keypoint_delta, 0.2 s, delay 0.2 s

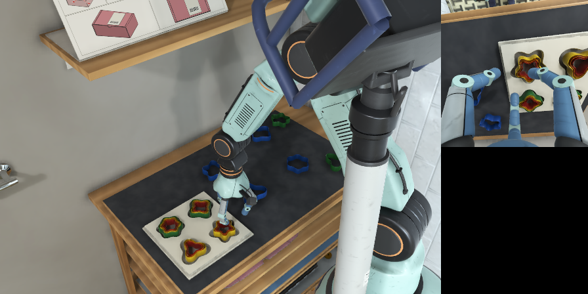R 6 888 835, -1 100 0, -100 -1 -6, 55, tips 0 -36 147, 30 18 147, -31 18 146. Base. Camera 1823, -2 62 79, 100 3 0

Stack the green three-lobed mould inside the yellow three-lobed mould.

R578497556496500478508501520t500500500i500500500m499500500 B500500500
